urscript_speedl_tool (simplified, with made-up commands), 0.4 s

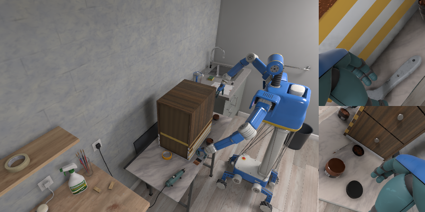R 655 1193 1932, 0 100 0, -80 0 -60, 92, tips 15 -7 124, 21 100 125, 4 100 125. L 337 1388 1210, 0 100 1, 68 0 -73, 41, tips 15 -19 125, 21 -75 126, 4 -75 125. Base. Camera 2174, -2 56 83, 100 3 0

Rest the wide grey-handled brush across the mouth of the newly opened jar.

right: speedl(in_tool([0.000, 0.000, 0.000, 0.00, 0.00, 0.00]), a=5)
right: rq_move(11)
right: set_thumb([0.000, 0.000, 0.000])
right: set_index([0.000, 0.000, 0.000])
right: set_middle([0.000, 0.000, 0.000])
left: speedl(in_tool([0.000, 0.000, 0.023, 0.00, 0.00, 0.00]), a=5)
left: rq_move(147)
left: set_thumb([0.000, 0.000, 0.000])
left: set_index([0.000, 0.000, 0.000])
left: set_middle([0.000, 0.000, 0.000])
set_base([0.000, 0.000, 0.000])
